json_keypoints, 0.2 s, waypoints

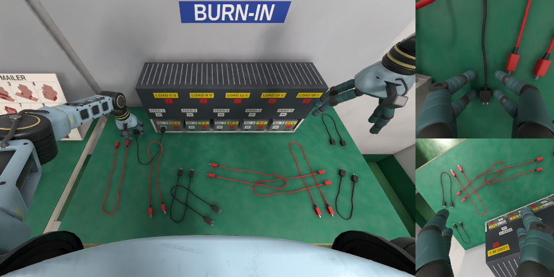R 392 -350 349, 0 0 -100, 42 91 0, 112, tips 19 -66 131, 19 66 131, -19 66 131, -19 -66 131. L 568 355 15, 0 0 -100, -28 96 0, 29, tips 19 23 131, 19 -23 131, -19 -22 131, -19 23 131. Base. Head 0 57. Camera 124 -1 651, 55 0 -84, 0 -100 0
{"right": {"points": [392.4, -350.1, 469.0, 364.6, -409.3, 348.8, 420.3, -290.0, 349.2], "thumb": [18.6, -66.0, 131.1], "index": [18.6, 65.8, 131.2], "middle": [-18.6, 65.9, 131.1], "ring": [-18.6, -65.9, 131.1]}, "left": {"points": [567.4, 355.1, 135.1, 561.0, 378.2, 15.0, 574.9, 331.1, 15.2], "thumb": [18.5, 22.6, 131.0], "index": [18.6, -22.7, 130.8], "middle": [-18.6, -22.5, 131.2], "ring": [-18.6, 22.9, 131.1]}, "base": [0.0, 0.0, 0.000], "head": [-0.001, 0.988]}

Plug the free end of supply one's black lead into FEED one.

{"right": {"points": [392.7, -350.5, 469.5, 364.6, -409.6, 349.3, 420.5, -290.4, 349.8], "thumb": [18.6, -65.8, 131.2], "index": [18.6, 65.7, 131.2], "middle": [-18.6, 65.7, 131.2], "ring": [-18.6, -65.7, 131.2]}, "left": {"points": [568.3, 354.8, 135.7, 562.9, 371.6, 15.7, 573.1, 337.2, 15.7], "thumb": [18.5, 14.2, 131.0], "index": [18.6, -16.3, 130.8], "middle": [-18.6, -14.5, 131.2], "ring": [-18.6, 14.8, 131.1]}, "base": [0.0, 0.1, 0.000]}
